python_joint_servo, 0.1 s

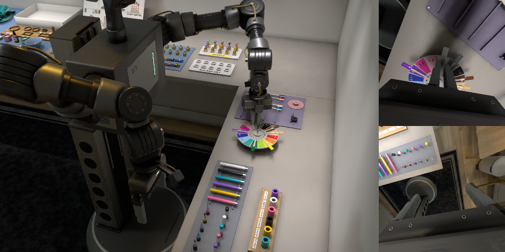R joints -8 136 5 124 -56 33 140, 369 -462 284, 0 0 -100, 0 -100 0, 110. L joints 100 28 -113 107 -70 3 102, 501 211 61, 0 0 -100, 91 42 0, 10. Torso joints 675. Base. Camera 691 -995 1023, -29 72 -63, 94 34 -3
right.servo_j([-0.134, 2.382, 0.083, 2.168, -0.976, 0.583, 2.445])
right.gripper.move(0.110)
left.servo_j([1.740, 0.493, -1.978, 1.862, -1.218, 0.048, 1.777])
left.gripper.move(0.010)
torso.move(0.675)
base.move(0.000, 0.000, 0.000)

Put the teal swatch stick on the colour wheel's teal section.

right.servo_j([-0.135, 2.383, 0.085, 2.169, -0.975, 0.584, 2.448])
left.servo_j([1.759, 0.553, -1.967, 1.855, -1.244, 0.070, 1.869])
